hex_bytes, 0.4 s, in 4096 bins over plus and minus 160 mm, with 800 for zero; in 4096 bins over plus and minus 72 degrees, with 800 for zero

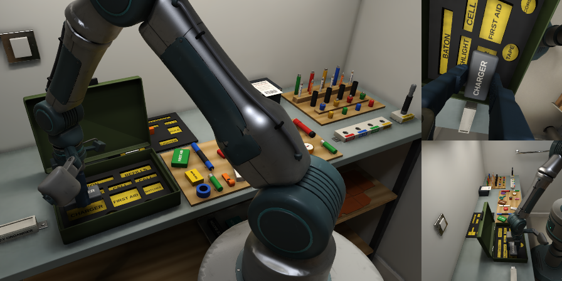R -306 648 651, 3 100 -4, 47 -5 -88, 46. Base. Camera 1572, 1 57 82, 100 -2 0

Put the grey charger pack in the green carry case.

7FF807812800800800868800800800
